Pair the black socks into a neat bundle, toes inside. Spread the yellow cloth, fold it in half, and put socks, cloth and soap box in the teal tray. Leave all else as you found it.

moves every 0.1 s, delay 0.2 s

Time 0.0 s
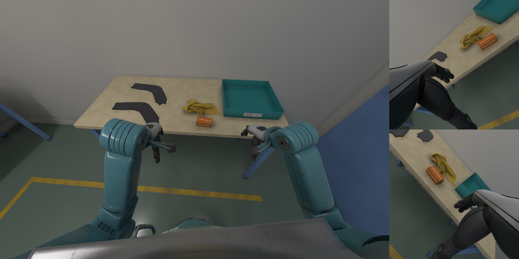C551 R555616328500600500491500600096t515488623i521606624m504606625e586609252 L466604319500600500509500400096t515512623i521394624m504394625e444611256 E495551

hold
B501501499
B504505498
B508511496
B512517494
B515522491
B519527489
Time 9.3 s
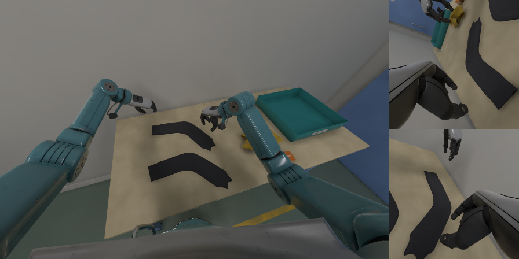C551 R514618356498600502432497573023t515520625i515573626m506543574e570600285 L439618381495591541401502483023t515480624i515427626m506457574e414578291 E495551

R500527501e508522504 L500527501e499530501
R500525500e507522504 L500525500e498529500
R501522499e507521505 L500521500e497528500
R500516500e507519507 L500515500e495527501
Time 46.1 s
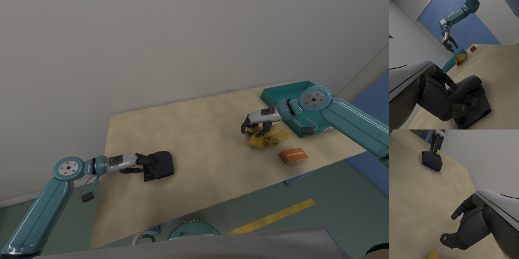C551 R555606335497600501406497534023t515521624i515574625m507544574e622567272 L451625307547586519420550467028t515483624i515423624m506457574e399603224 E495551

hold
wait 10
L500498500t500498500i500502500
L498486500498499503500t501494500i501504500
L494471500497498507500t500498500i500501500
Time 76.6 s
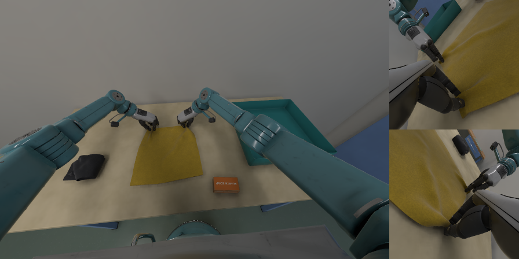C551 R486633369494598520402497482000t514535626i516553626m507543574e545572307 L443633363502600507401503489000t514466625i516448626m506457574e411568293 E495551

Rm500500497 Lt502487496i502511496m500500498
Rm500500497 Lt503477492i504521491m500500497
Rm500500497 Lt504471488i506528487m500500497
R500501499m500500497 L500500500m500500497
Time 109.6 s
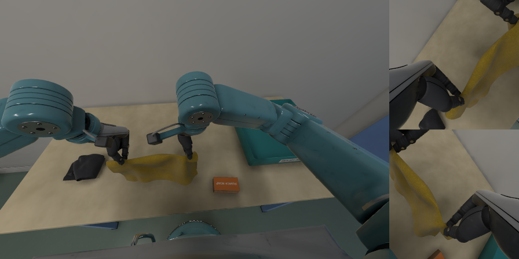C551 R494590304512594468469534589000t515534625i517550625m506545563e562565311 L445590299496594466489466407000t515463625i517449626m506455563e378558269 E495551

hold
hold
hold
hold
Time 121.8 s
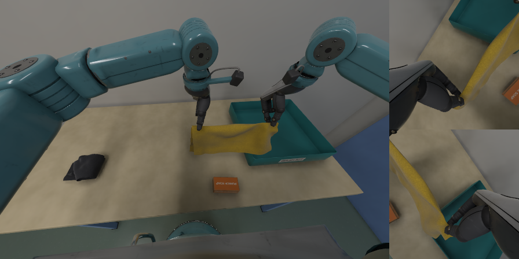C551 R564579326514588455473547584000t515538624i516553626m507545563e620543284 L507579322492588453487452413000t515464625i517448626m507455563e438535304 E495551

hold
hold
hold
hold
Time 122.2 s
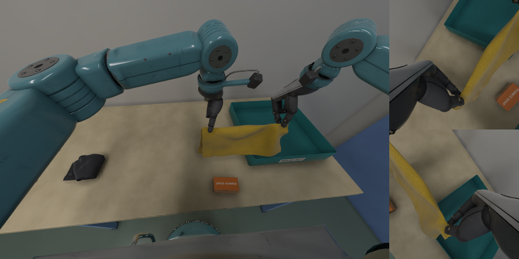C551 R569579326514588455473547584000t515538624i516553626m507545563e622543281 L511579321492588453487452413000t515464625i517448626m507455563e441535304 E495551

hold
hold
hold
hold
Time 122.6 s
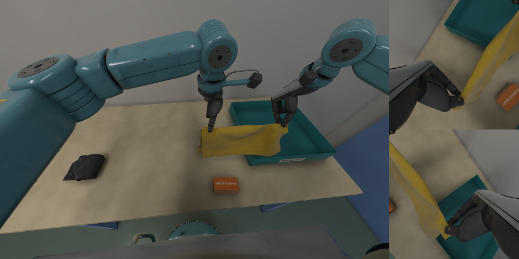C551 R569579326514588455473547584000t515538624i516553626m507545563e622543281 L511579321492588453487452413000t515464625i517448626m507455563e441535304 E495551

hold
hold
hold
hold
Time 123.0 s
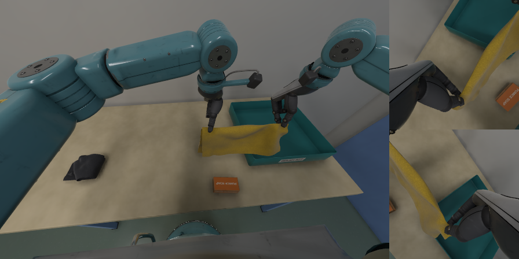C551 R569579326514588455473547584000t515538624i516553626m507545563e622543282 L511579321492588453487452413000t515464625i517448626m507455563e441535304 E495551

hold
hold
hold
hold
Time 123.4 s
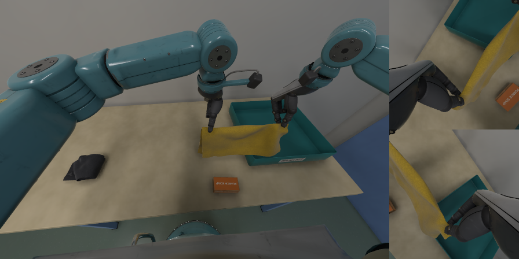C551 R569579326514588455473547584000t515538624i516553626m507545563e622543282 L511579321492588453487452413000t515464625i517448626m507455563e441535304 E495551

hold
hold
hold
hold
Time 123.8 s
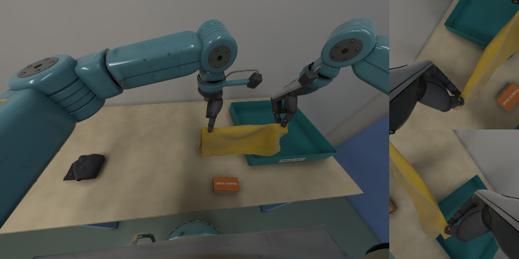C551 R569579326514588455473547584000t515538624i516553626m507545563e622543282 L511579321492588453487452413000t515464625i517448626m507455563e441535304 E495551

hold
hold
hold
hold
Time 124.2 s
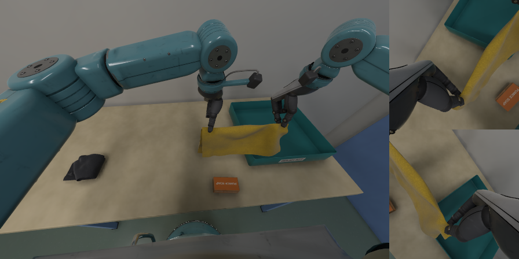C551 R569579326514588455473547584000t515538624i516553626m507545563e622543282 L511579321492588453487452413000t515464625i517448626m507455563e441535304 E495551

hold
B500499500
B500492500
B501479500
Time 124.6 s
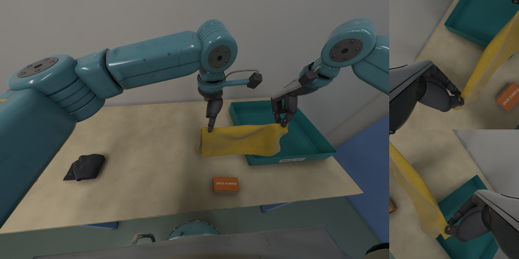C551 R569579326514588455473547584000t515538624i516553626m507545563e622543282 L511579321492588453487452413000t515464625i517448626m507455563e441535304 E495551

B502466501
B503455501
B503446501
B503440501
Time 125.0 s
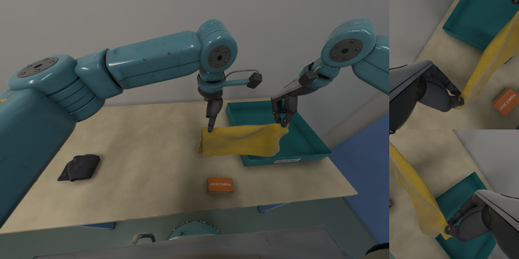C551 R569579326514588455473547584000t515538624i516553626m507545563e625543282 L511579321492588453487452413000t515464625i517448626m507455563e444535305 E495551

B503438501
B503439501
B503443501
B503449501
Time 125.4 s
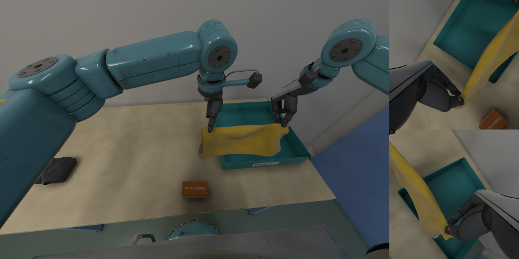C551 R568579326514588455473547584000t515538624i516553626m507545563e625543282 L511579321492588453487452413000t515464625i517448626m507455563e444535305 E495551

B503457500
B502468500
B501481500
hold
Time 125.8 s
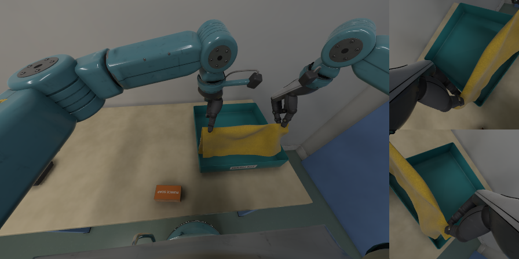C551 R568579326514588455473547584000t515538624i516553626m507545563e623543282 L511579321492588453487452413000t515464625i517448626m507455563e442535304 E495551

hold
hold
hold
hold
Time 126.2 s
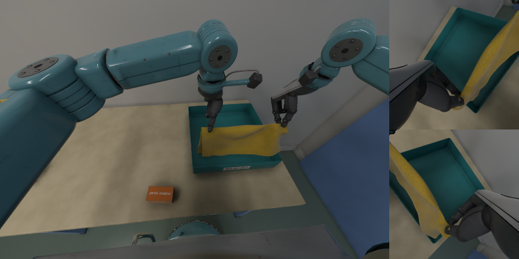C551 R569579326514588455473547584000t515538624i516553626m507545563e622543282 L511579321492588453487452413000t515464625i517448626m507455563e441535304 E495551

hold
hold
hold
hold
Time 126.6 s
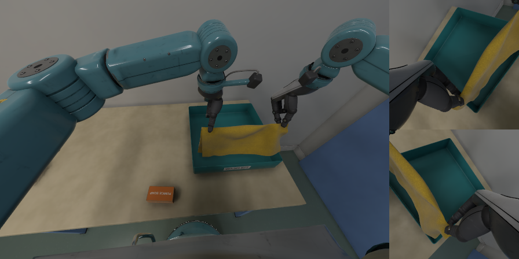C551 R569579326514588455473547584000t515538624i516553626m507545563e622543282 L511579321492588453487452413000t515464625i517448626m507455563e441535304 E495551

hold
hold
hold
hold
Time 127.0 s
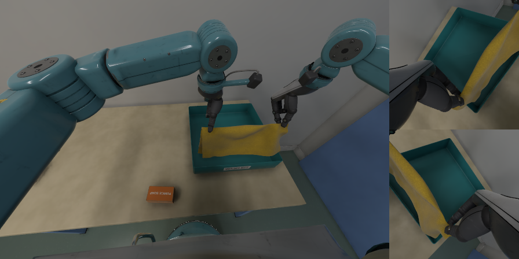C551 R569579326514588455473547584000t515538624i516553626m507545563e622543282 L511579321492588453487452413000t515464625i517448626m507455563e441535304 E495551

hold
hold
hold
hold
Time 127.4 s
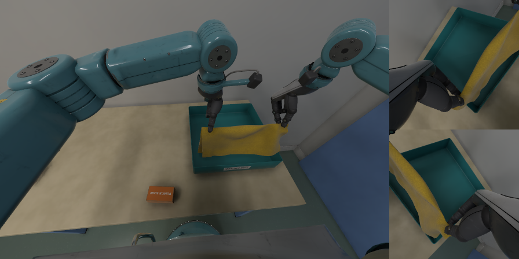C551 R569579326514588455473547584000t515538624i516553626m507545563e622543282 L511579321492588453487452413000t515464625i517448626m507455563e441535304 E495551

hold
hold
hold
hold
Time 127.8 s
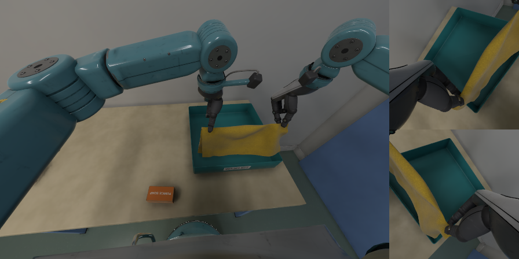C551 R569579326514588455473547584000t515538624i516553626m507545563e622543282 L511579321492588453487452413000t515464625i517448626m507455563e441535304 E495551

hold
hold
hold
R500511510502500501500 L500511510502500500500
R500523520504500501500 L500523519505500499500
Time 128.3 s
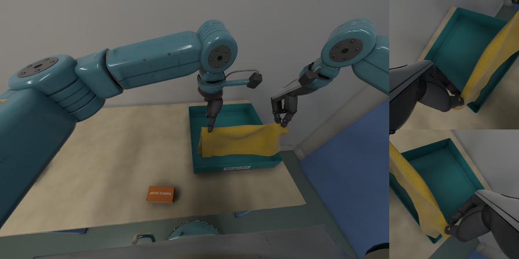C551 R569579326514588455473547584000t515538624i516553626m507545563e622543282 L511579321492588453487452413000t515464625i517448626m507455563e441535304 E495551

R500533522507500502500 L500533521507500499500
R500538519509500503500 L499538519509500498500
R501540517510500503500 L499540518510500498500
R500540519510500503500 L498539520510500498500
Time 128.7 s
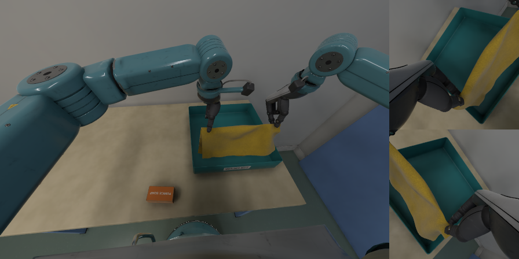C551 R568589333512591461472540587000t515538624i516553626m507545563e622547281 L511590328493591460487459410000t515464625i517448626m507455563e440542304 E495551

R499537525510500503500 L498536526510500498500
R498533530510500503500 L497533530510500498500e500513499
R498530534511500503500 L497530533510500498500
R497529535511500503500 L497528534511500498500
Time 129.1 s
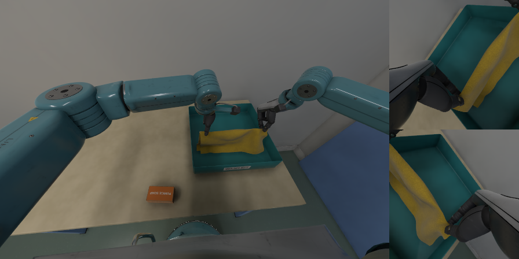C551 R568606343508596474471527592000t515538624i516553626m507545563e621554281 L510606339495596473486473405000t515463625i516448626m507455563e440549304 E495551

R497527536510500503500e489512510 L497526536511500498500
R498525537510500503500 L497525537511500498500
R498524539511500503500 L497523538511500498500e511522494
R497524539510500503500 L498523538510500498500
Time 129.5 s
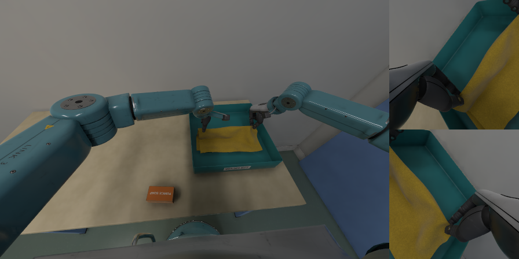C551 R566618359504599488470513594000t515538624i516554626m507545563e616559286 L509618355498599488485488402000t514463625i516448626m507455563e442555303 E495551

R497521538507500502500 L497521538507499498500
R498518536504500501500 L497518537
R498514530 L498514531503500499500
R499510523 L499511522504500499500
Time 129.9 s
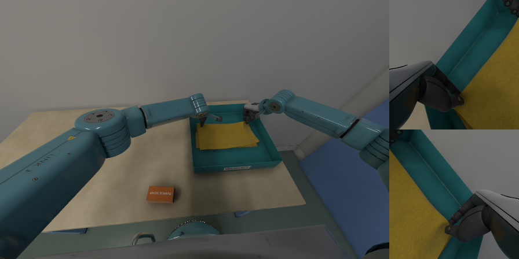C551 R565628375500600498469502595000t515538624i516554626m507545563e606566293 L508628371500600498485498401000t514463625i516448626m507455563e453563300 E495551

R499505513 L499505512
L500501504502500499500
hold
R500500500501500500500
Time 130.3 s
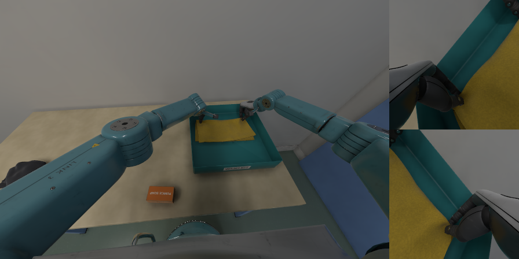C551 R565632383500600499470501595000t515538624i516554626m507545563e601567296 L507632379501600502485502401000t514463625i516448626m507455563e461564297 E495551

hold
hold
R499500502i508465480 L500500501501500500500i508537478
R499500503t503523490i505474487m500500502 L500500502502500500500t504475488i505526487m500501502
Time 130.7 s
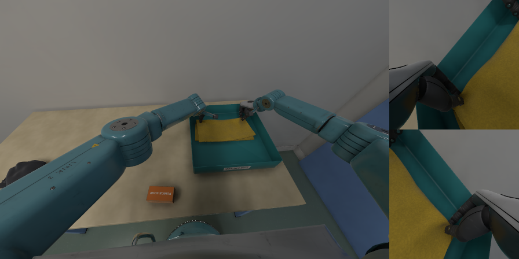C551 R565631384500600500469500595000t515538624i516554626m507545563e601567296 L507632379501600502485503401000t514463625i516447626m507455563e461564297 E495551

R499500503t501503498i501498498m500499504 L500500503502500500500t502496497i501500498m500500506
R500500503t500488500i499514499m500497509 L501499503502500499500t501511499i499484500m500501510
R499500503t500485501i499516499m500498508 L501499503503500499500t500513500i498481500m500501509
R499499503t500483501i498517499m500500503 L500499503t500515501i498482499m500500502
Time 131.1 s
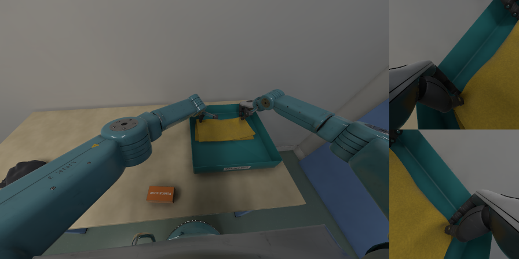C551 R564631384500600500470500595000t515538623i516555626m507544565e600567297 L507631380502600505485505401000t515463624i517446626m507456567e461564297 E495551

R499499503t500491501i499507500m500500502 L500499502502500500500t500507501i499493499m500500502
Rm500500502 L501499502503500500500i500500499
R499500502t500501500m500500502 L500499503i500502500
R499500503i500498500m500501502 L500499502502500499500t500499500i500502501
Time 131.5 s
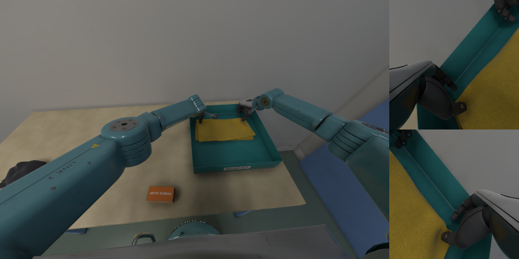C551 R564631386500600500470500595020t515522624i515571625m507543572e599567298 L508631381502600508485509401019t515477624i515428625m507456573e460564297 E495551

Rt500502500
L500500501
Li500501500
hold
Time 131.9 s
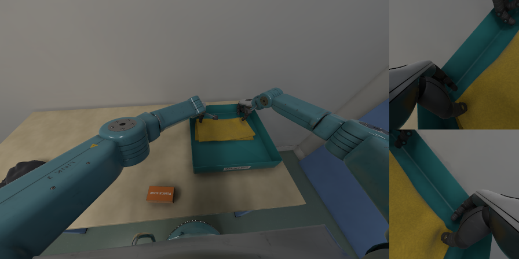C551 R564631387500600500469500595018t515524624i515569625m507544574e598567298 L508631382503599511485511402018t515476624i515430626m507457574e460565297 E495551

R500498499 L499499500
R500489496502501499500 L499489499
R502480492504501497500 L499478497499500501500
R504478482507500495500 L498470494498501501500
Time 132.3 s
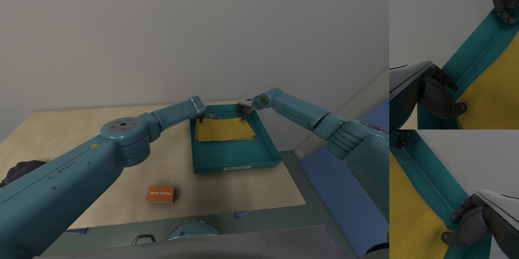C551 R564630386500600500470500595017t515524624i515569625m507544574e600567297 L508630382503599511485511402017t515476624i515430626m507457574e458564298 E495551

R507482472510501492500 L496466490e471481511
R509490465512501491500 L493467485498501500500e468480511
R509496463512501491500 L491470481497501501500
R510502465510501493500 L490474480497501501500
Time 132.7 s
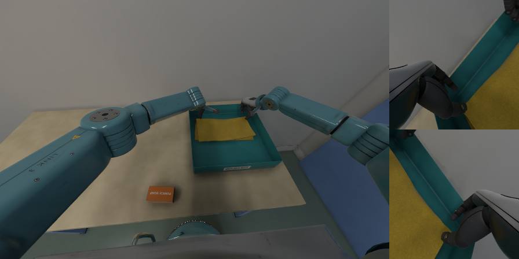C551 R566622378510599513471490595017t515524624i515569625m507544574e612564288 L506617379502600510484510402017t515476624i515430626m507457574e446557302 E495551

R510506469508500495500e518498476 L491478480498501500500
R510511479 L492483483498501500500
R508513488501500499500 L494486487498501501500
R505510495 L496493493
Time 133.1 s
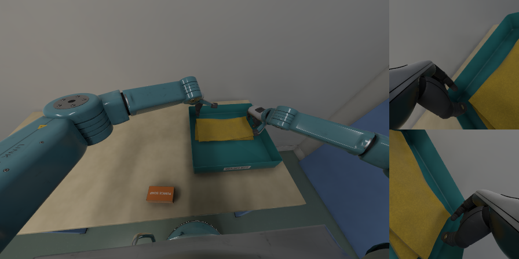C551 R571623364519595527470480593017t515524624i515569625m507544574e620564277 L502606370502600507483507402017t515476624i515430626m507457574e435551303 E495551

hold
L500500499
hold
R500501500
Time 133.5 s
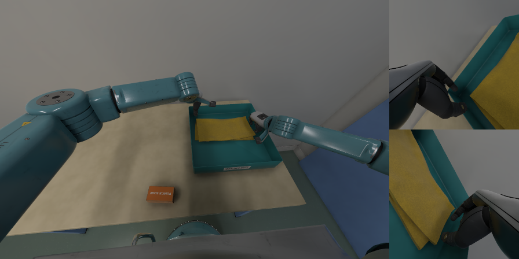C551 R573626362519594527470480593017t515524624i515569625m507544574e620565276 L501604367501600505482505402017t515476624i515430626m507457574e433550303 E495551

R500507501
R501514501
R501515501
R500512499
R499507497
